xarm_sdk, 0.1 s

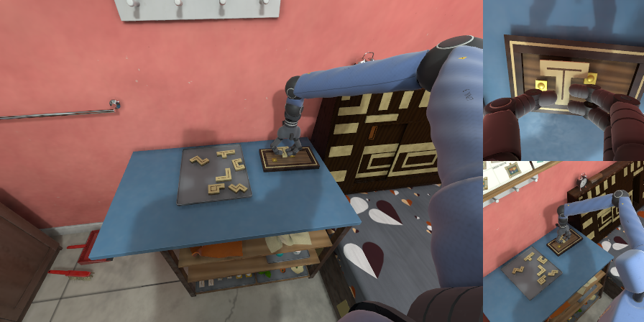R 849 -415 59, 0 2 -100, -12 -99 -1, 17, tips 0 -22 159, 15 18 160, -15 18 160. Base. Camera 139 -26 732, 71 -16 -68, -22 -98 0
arm.set_servo_cartesian([849.5, -415.0, 59.5, -179.2, 0.3, -6.7])
arm.set_gripper_position(96)
arm.move_thumb(0.0, -22.0, 159.3)
arm.move_index(15.2, 17.7, 160.0)
arm.move_middle(-15.2, 17.8, 159.9)
base.move(0.0, 0.0, 0.0)

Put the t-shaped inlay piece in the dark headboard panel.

arm.set_servo_cartesian([853.3, -432.5, 56.6, -179.6, 0.0, -7.4])
arm.set_gripper_position(12)
arm.move_thumb(0.0, -16.3, 156.1)
arm.move_index(15.2, 13.6, 158.0)
arm.move_middle(-15.2, 13.6, 158.0)
base.move(0.2, 0.1, 0.0)
